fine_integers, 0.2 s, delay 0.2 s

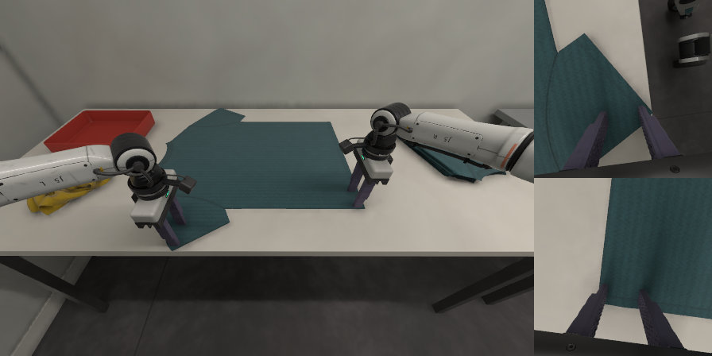R 567 -268 814, 1 0 -100, 100 0 1, 50. L 444 237 814, 0 0 -100, -100 1 0, 50. Base. Head 0 45. Camera 150 0 1307, 71 0 -71, 0 -100 0
56665,-26765,81438,22226,22145,89,4991,44368,23746,81446,-22108,22258,25,4992,0,0,0,14,7864

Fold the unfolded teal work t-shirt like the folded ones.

56657,-26763,81197,22273,22190,-12,3765,44369,23743,81137,-22108,22257,17,3713,-1,-3,-1,2,7860
